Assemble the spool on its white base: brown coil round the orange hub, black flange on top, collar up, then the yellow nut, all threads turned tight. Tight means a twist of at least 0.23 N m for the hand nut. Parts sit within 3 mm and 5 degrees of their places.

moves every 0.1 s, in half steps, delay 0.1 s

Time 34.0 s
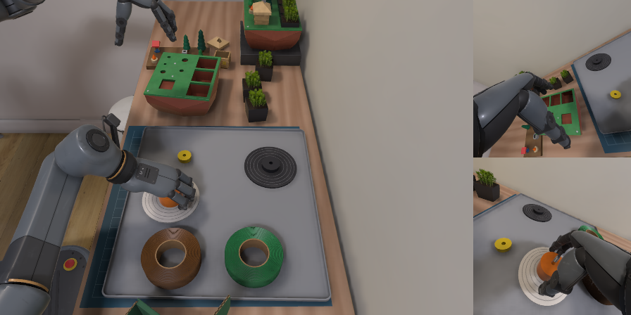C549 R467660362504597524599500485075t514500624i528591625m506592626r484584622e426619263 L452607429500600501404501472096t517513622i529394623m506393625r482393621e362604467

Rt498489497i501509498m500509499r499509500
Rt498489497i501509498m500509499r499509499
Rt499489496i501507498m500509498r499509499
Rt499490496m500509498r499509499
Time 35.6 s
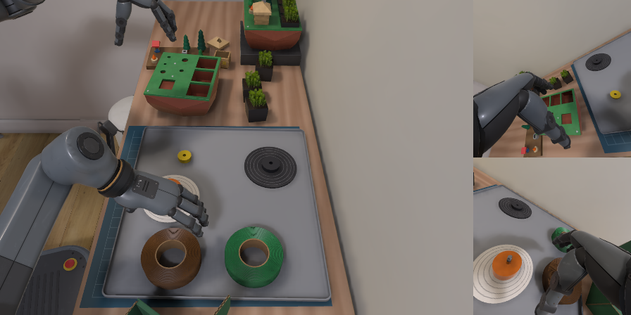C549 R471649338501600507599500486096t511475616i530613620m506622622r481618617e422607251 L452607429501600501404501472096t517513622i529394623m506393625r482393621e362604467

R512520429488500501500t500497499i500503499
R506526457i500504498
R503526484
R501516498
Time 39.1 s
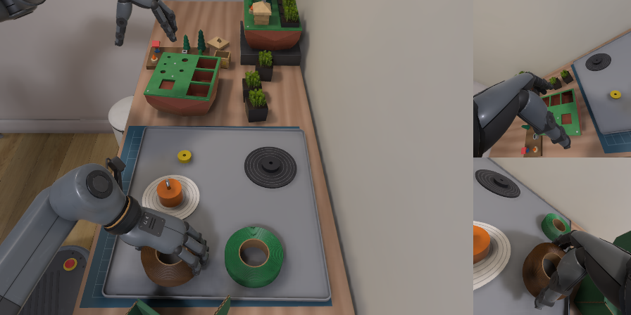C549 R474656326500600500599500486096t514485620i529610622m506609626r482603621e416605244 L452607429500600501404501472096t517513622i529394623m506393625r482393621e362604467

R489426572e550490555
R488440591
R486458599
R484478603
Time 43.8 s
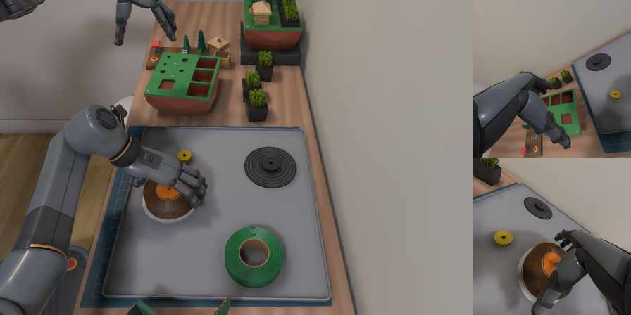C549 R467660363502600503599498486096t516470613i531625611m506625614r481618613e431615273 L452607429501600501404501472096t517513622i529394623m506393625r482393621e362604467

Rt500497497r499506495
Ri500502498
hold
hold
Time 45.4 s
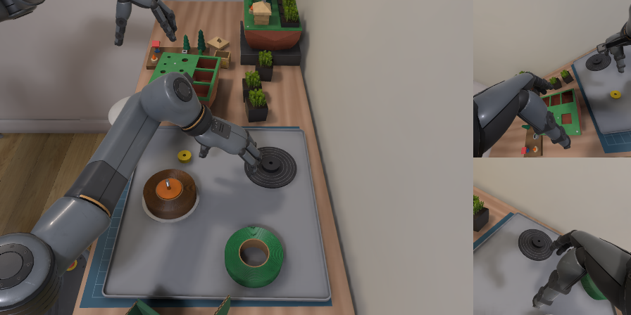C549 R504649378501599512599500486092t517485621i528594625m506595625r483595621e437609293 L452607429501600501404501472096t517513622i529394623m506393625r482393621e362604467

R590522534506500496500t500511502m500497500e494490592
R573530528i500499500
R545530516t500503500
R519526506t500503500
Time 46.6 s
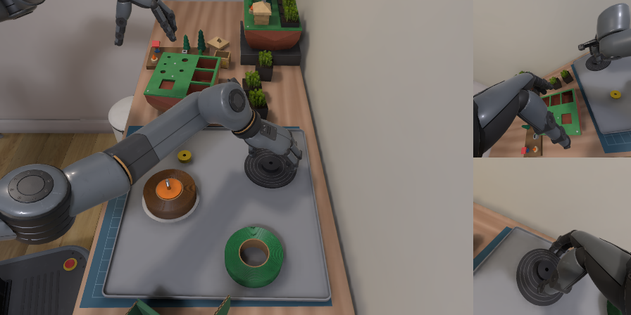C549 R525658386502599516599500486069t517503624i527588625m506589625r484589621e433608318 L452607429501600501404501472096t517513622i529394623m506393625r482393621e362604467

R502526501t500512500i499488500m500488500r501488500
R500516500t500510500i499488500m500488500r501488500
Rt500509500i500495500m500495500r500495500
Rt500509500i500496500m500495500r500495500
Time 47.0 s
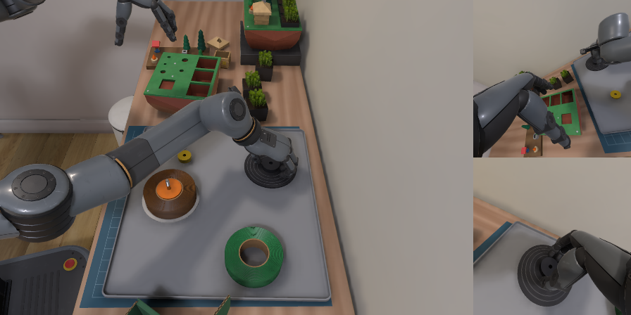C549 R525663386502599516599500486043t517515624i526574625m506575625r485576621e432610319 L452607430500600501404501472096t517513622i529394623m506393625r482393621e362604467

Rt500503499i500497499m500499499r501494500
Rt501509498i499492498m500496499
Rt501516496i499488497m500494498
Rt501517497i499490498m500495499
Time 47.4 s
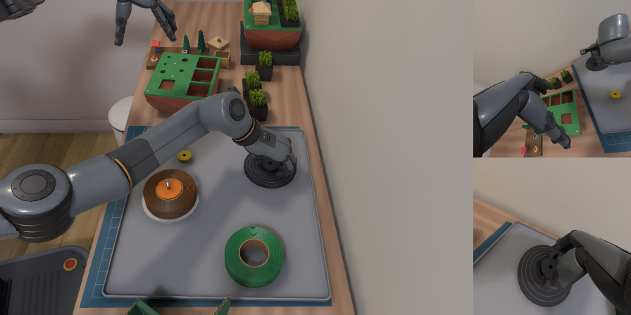C549 R525663386503599516599500486038t517517624i526572624m506573624r486568621e432610319 L452607429501600501404501472096t517513622i529394623m506393625r482393621e362604467

Rt502519496i499487497m500493498r500497500
hold
Rm500492498
hold
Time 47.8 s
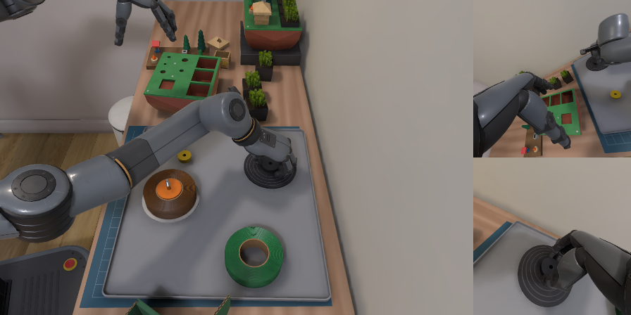C549 R525663386503599516599500486036t516519623i526571624m506572624r486565621e432610319 L452607429501600501404501472096t517513622i529394623m506393625r482393621e362604467

hold
R500488500
R496472498
R485448493
R468430488
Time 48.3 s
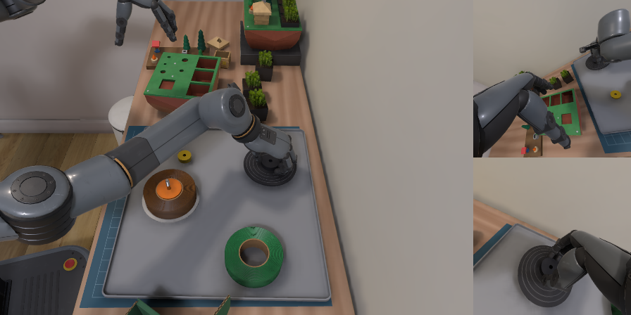C549 R525659386502599516599500486036t516519623i526571624m506572624r486565621e433609318 L452607430500600501404501472096t517513622i529394623m506393625r482393621e362604467

R443430476502500501500e522484411
R419442466e516494397
R403458458e505504397
R396470458499500502500e497506409
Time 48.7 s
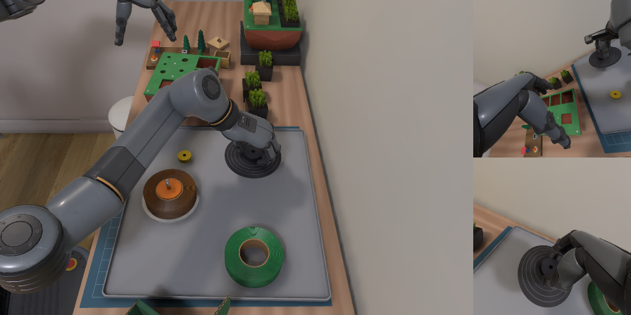C549 R511646380503598517599499486036t516519623i526571624m506572624r486565621e437607300 L452607429500600500404501472096t517513622i529394623m506393625r482393621e362604467

R396480458e492504420
R394484459e488502424
R393486456
R396486458
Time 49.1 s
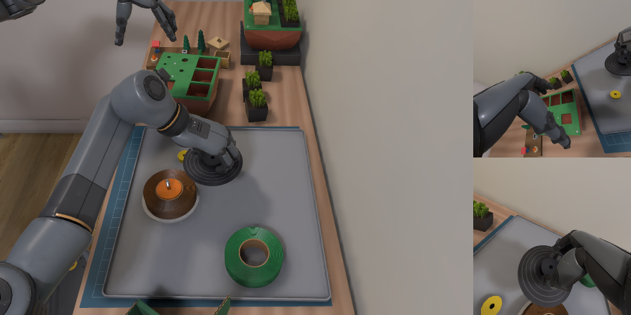C549 R489641371504598517599499485036t516519623i526571624m506572624r486565621e435608281 L452607429500600500404501472096t517513622i529394623m506393625r482393621e362604467

R404492461
R416502467
R444510479
R470516489
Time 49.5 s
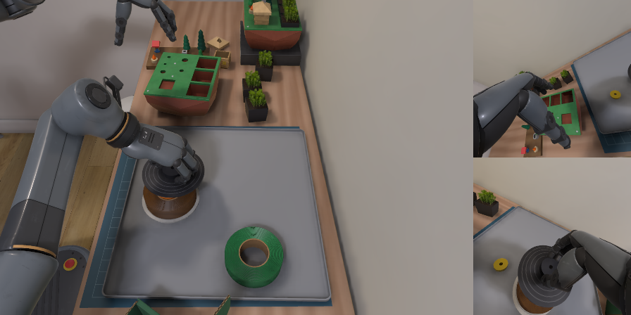C549 R470641363503598517599499486036t516519623i526570624m506572624r486565621e431610269 L452607429501600501404501472096t517513622i529394623m506393625r482393621e362604467

R489512495
R496504498499500502500t504519496
hold
hold
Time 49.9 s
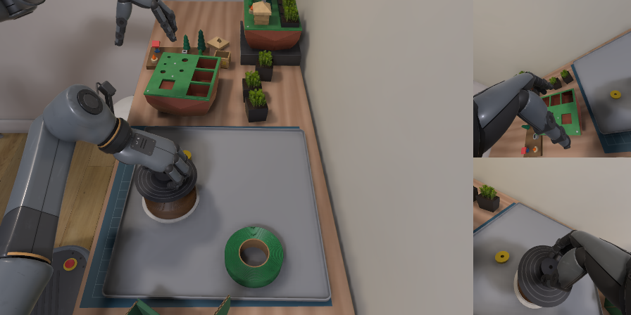C549 R468643362503599517599500485036t517518623i526571624m506572624r486565621e430611268 L452607429500600501404501472096t517513622i529394623m506393625r482393621e362604467

R499500502
R500504500
R500508500
R501510498501500498500e498498495
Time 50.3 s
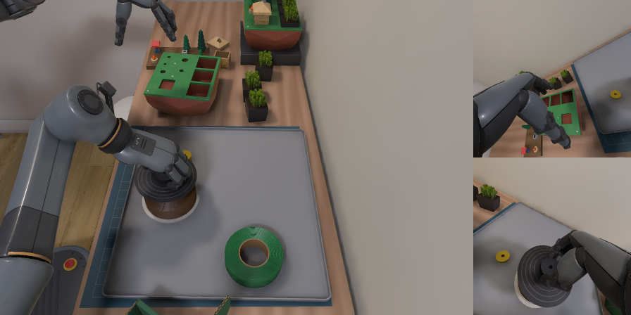C549 R468643362502599517599500485036t518518623i526571624m506572624r486565621e430612268 L452607429500600501404501472096t517513622i529394623m506393625r482393621e362604467

R500510500
R498510499
R498512499
R500510500t501519496
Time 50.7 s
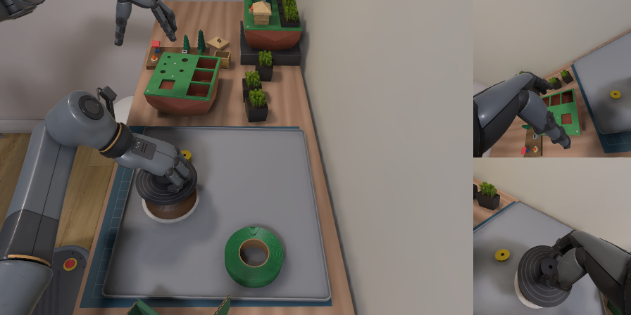C549 R468646362503598517599499485036t518518623i526571624m506572624r486565621e430612267 L452607429501600501404501472096t517513622i529394623m506393625r482393621e362604467

R500508500
R500508500
R500510500
R500510500
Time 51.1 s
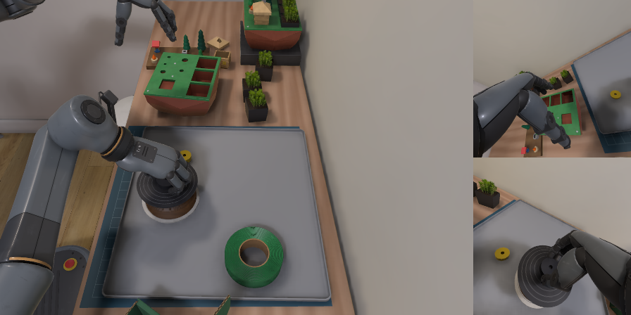C549 R468648362503598517599499485036t517518623i526571624m506572624r486565621e430613267 L452607429500600501404501472096t517513622i529394623m506393625r482393621e362604467

R500510500
R500510500
R498510499
R498510499
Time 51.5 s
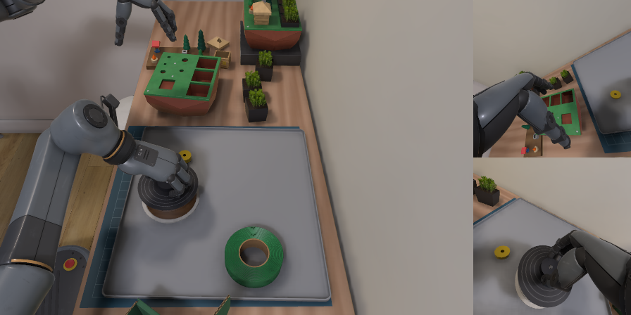C549 R468650362503598517599499485036t517519623i526571624m506572624r486565621e429614267 L452607429500600501404501472096t517513622i529394623m506393625r482393621e362604467

R500510500
R500510500
R500508500
R500504500
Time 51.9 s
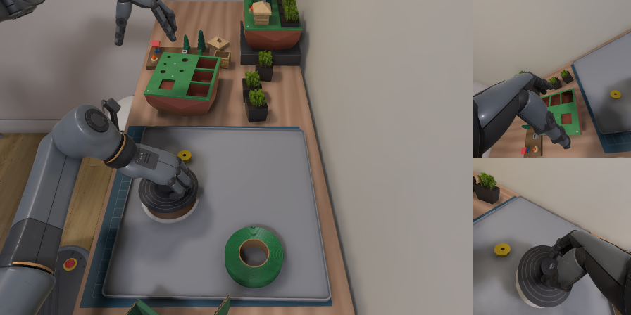C549 R468653362503598517599499485036t517518623i526571624m506572624r486565621e429615267 L452607429500600501404501472096t517513622i529394623m506393625r482393621e362604467

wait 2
R500502500t501510499i500494499m500496499
Rt500501500i500499500m500500501
Rt500499500i500501500m500501500r500501500
Rt500499500i500502500m500502500r500502500
Rt500499500i500502500m500503500r500503500
Rt500498500i500503500m500503500r500504500
Rt500492500i501509500m500511500r499512500
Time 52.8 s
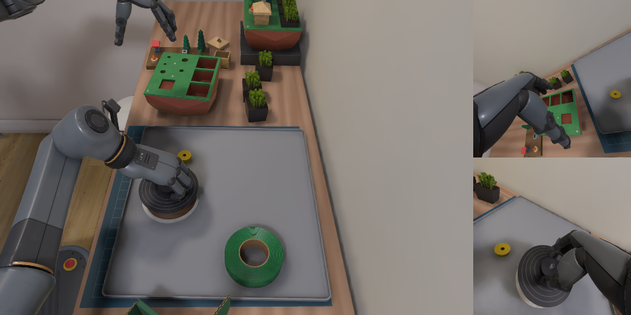C549 R468653362503598517599499485041t517516624i526573625m506574624r486567621e429615267 L452607429501600501404501472096t517513622i529394623m506393625r482393621e362604467

Rt500492500i501511500m500515500r498517500
Rm500515500r498517500
Rm500510500r499514500
Rr499509500
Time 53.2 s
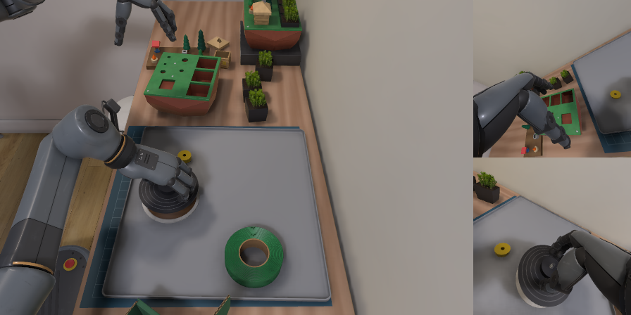C549 R468653362503598517599499485061t516508624i527584625m506589624r484585621e429615267 L452607429501600501404501472096t517513622i529394623m506393625r482393621e362604467

Ri500501500
Rm500500501
R500500500t500502500i500499500m500502500
R500492500t501508500i500496500m500498500r500495500
R502480501t501514499i499493500m500496500
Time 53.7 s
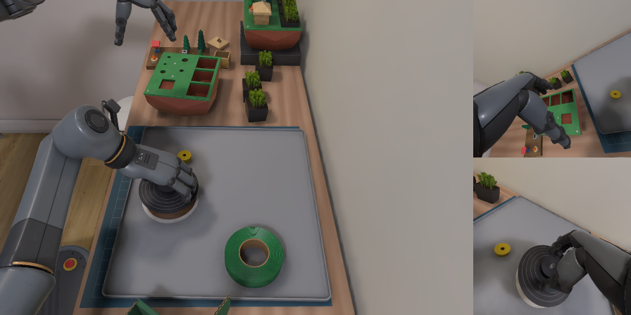C549 R468653362503598517599499485064t516508624i527585625m506591624r483591621e429615267 L452607429501600501404501472096t517513622i529394623m506393625r482393621e362604467

R504470520498496499500t500498500i500502500m500494500
R507468552493490501500r500498500e526480554
R511480582487484501500e533482583
R515500603482478501500e530484604
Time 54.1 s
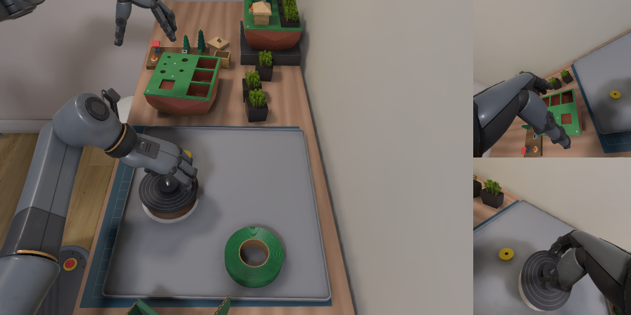C549 R469648367502599515599499489057t517511624i527584625m506586624r484586621e432613272 L452607429501600501404501472096t517513622i529394623m506393625r482393621e362604467

R515522603481476503500e520490601
R513538587484480502500e509498592
R508544561491486500500e501506562
R503538528
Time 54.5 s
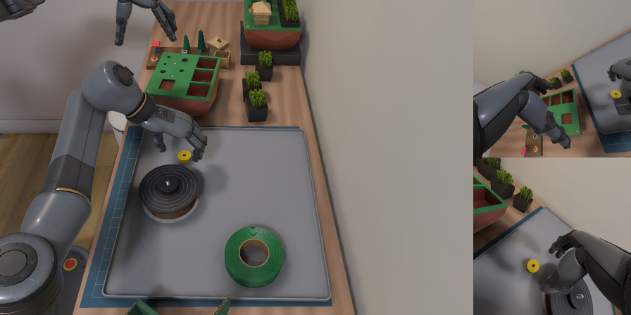C549 R472651387499600501600500505060t517508624i527585625m506586624r484586621e436610294 L452607430500600501404501472096t517513622i529394623m506393625r482393621e362604467

R501526507501498498500
hold
hold
hold
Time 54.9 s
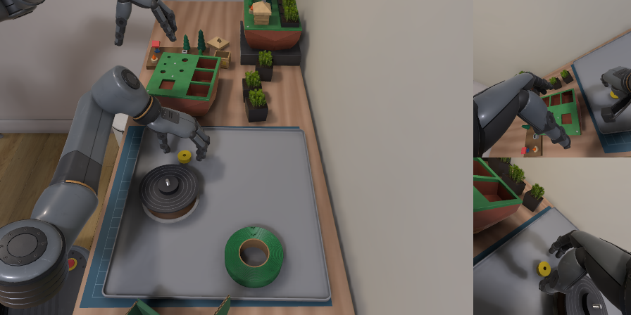C549 R472657391500600500600500508060t517508624i527585625m506586624r484586621e436612298 L452607429501600501404501472096t517513622i529394623m506393625r482393621e362604467

R498512499t500503500i500497500m500497500r500497500
R498524499t500508500i499491500m500492500r501491500
R498530499t500512500i499488500m500488500r501488500
R500526500t500511500i499488500m500488500r501488500
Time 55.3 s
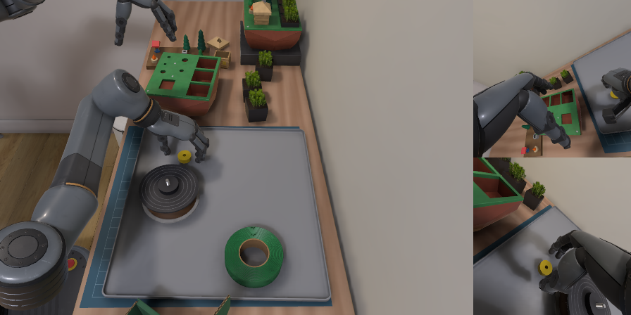C549 R472660391500600500600500508054t517511624i527582625m506582624r484582621e435613297 L452607429501600501404501472096t517513622i529394623m506393625r482393621e362604467

R500516500t500510500i499488500m500489500r501488500
R500506500t500509500i500495500m500490500r501493500
Rt500508500i500495500m500496500r500495500
Rt500500499i500498499m500501500r500496500
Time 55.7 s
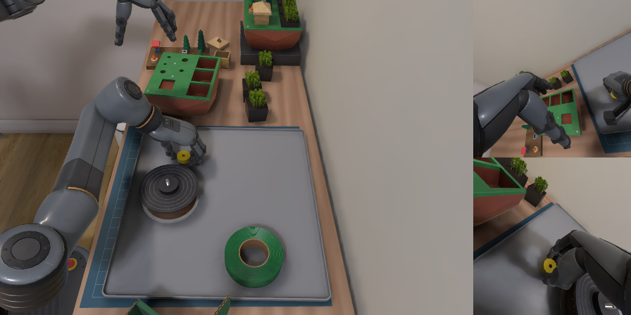C549 R472663391500600500600500508028t516523624i525569625m506568624r486567621e435615298 L452607429501600501404501472096t517513622i529394623m506393625r482393621e362604467

Rt501506498i499494498m500499499r500496500
Rt502514496i499490497m500496498
Rt502520495i499488497m500495498
hold
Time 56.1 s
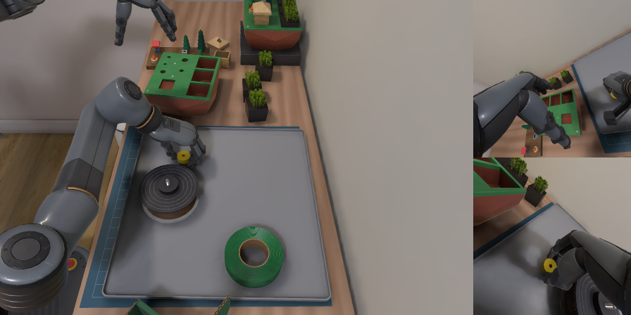C549 R472663391500600500600500508027t516524623i525568624m506567624r486563621e435615298 L452607429500600501404501472096t517513622i529394623m506393625r482393621e362604467

Ri499488497m500495499r500499500
hold
hold
R500488500
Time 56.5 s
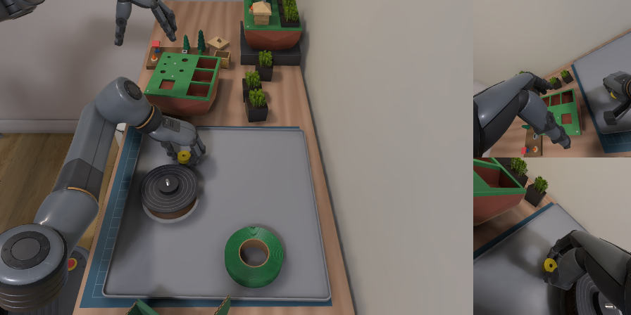C549 R472663391500600500600500508026t516525623i525568624m506567624r486562621e435615298 L452607429501600501404501472096t517513622i529394623m506393625r482393621e362604467

R501476498
R499454493500496500500
R497436483500492500500e509468475
R493426462500482500500
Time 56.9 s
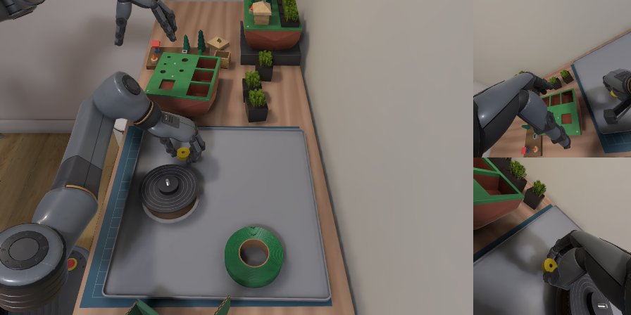C549 R472658390500600500600500509026t516525623i525568624m506567624r486562621e435613297 L452607430500600501404501472096t517513622i529394623m506393625r482393621e362604467

R490430439500474500500
R487446417500472500500
R485462406499472502500
R487480413499478502500
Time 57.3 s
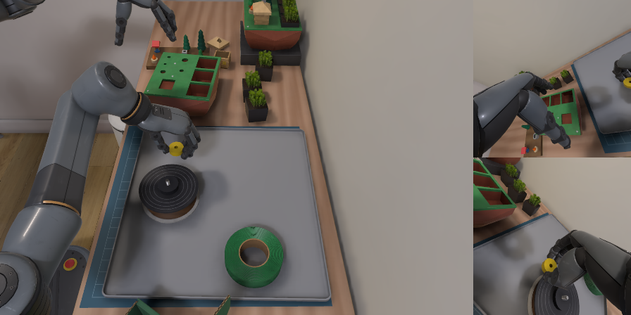C549 R470644378501600500597499525026t516525623i525568624m506567624r486562621e435607281 L452607430501600500404501472096t517513622i529394623m506393625r482393621e362604467

R487494426499486502500t504518495e471484419
R491508452e479488449
R497514477500498500500
R501512494
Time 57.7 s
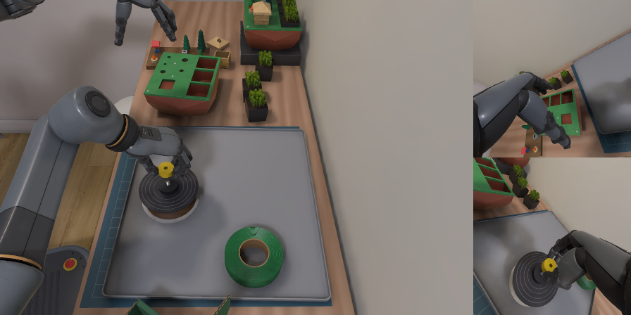C549 R467642363500600500593500536025t517526623i525568625m506567624r486562621e430604263 L452607429501600501404501472096t517513622i529394623m506393625r482393621e362604467

hold
hold
hold
hold
R498504499
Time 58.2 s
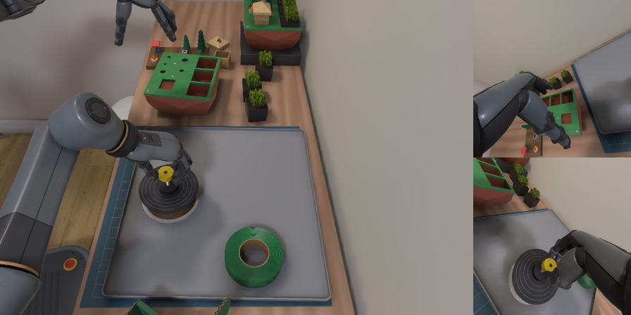C549 R467643362500600500593500536025t517526623i525568625m506567624r486562621e429604262 L452607429501600501404501472096t517513622i529394623m506393625r482393621e362604467

R498508499t502517496i499487497m500494498
R498510499501500498500
R498508499
R500508500501500498500
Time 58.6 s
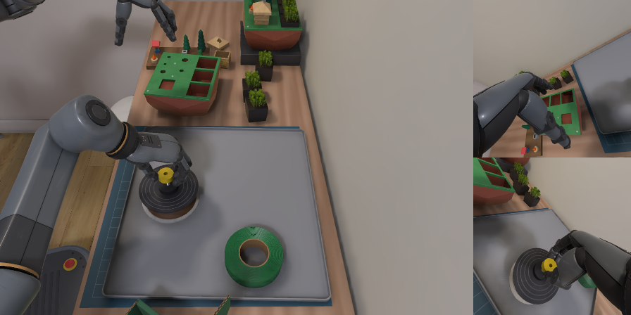C549 R467645362501600501593499536025t517525623i525568625m506567624r486562621e429605262 L452607429501600501404501472096t517513622i529394623m506393625r482393621e362604467

R500510500
R500512500
R500510500
R500508500
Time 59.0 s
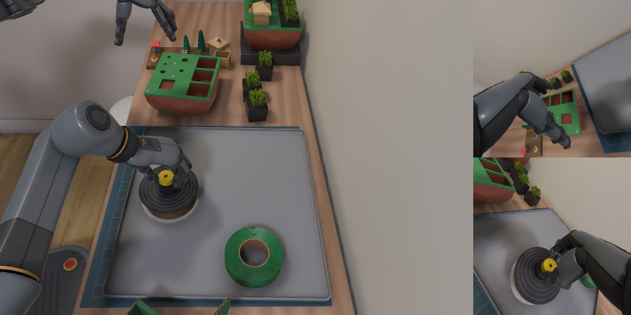C549 R467647362501600501593498536025t517525623i525568625m506567624r486562621e429606262 L452607429501600501404501472096t517513622i529394623m506393625r482393621e362604467

R498508499
hold
hold
R500502500500504500500t502520494i499485496m500494498
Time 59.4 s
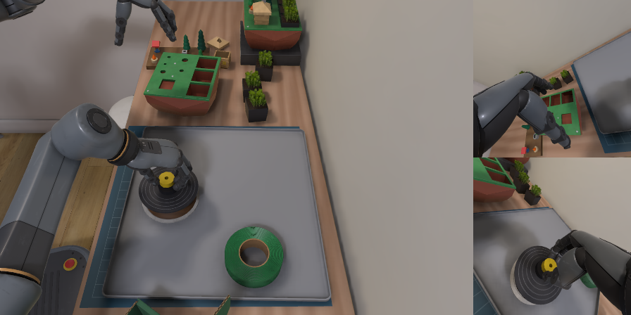C549 R467648362502600501593498536025t517525623i525568625m506567624r486562621e428607262 L452607429501600501404501472096t517513622i529394623m506393625r482393621e362604467

R500504500500520500500t502523493i499484495m500493497
R500504500500542500500
R500504500499566502500t503523493
R501504498499584502500
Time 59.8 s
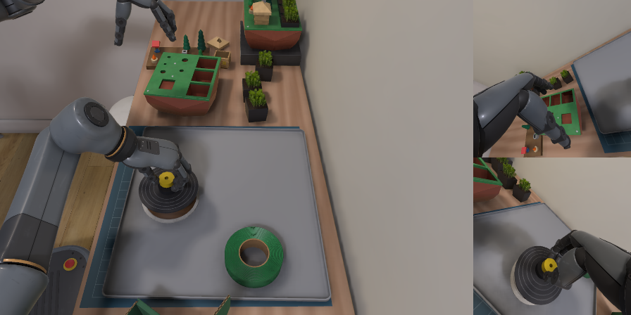C549 R467648362502600501599498516025t516526623i525568625m506567624r486562621e430608265 L451607429501600501404501472096t517513622i529394623m506393625r482393621e362604467

R501506498500592500500
R500506500500592500500
R498506499499592502500
R499506497499590502500
